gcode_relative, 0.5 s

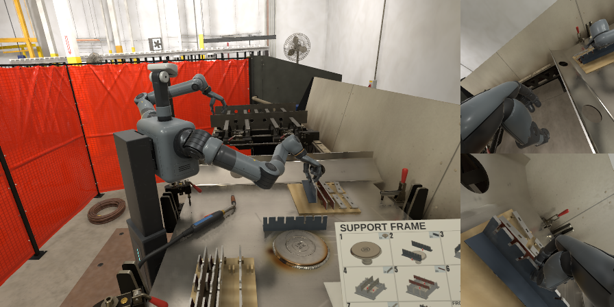R 649 -368 119, -19 -20 -96, 75 -66 -1, 0, tips 17 38 123, 24 55 125, 6 53 124, -13 40 60. L 518 239 425, 0 -1 -100, -92 39 0, 45, tips 17 -16 123, 26 -78 125, 6 -77 125, -15 -78 121. Base. Camera -410 -1058 714, 58 75 -34, 78 -63 -5

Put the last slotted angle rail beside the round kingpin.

T1 G91 G1 X-45.1 Y-29.8 Z44.2 A0.5 B0.0 C9.0 S0.0
T1 M100 (index) 0.0 -1.3 -0.2
T1 M100 (ring) -0.1 1.4 -3.1
M100 (base) 0.0 0.0 0.1
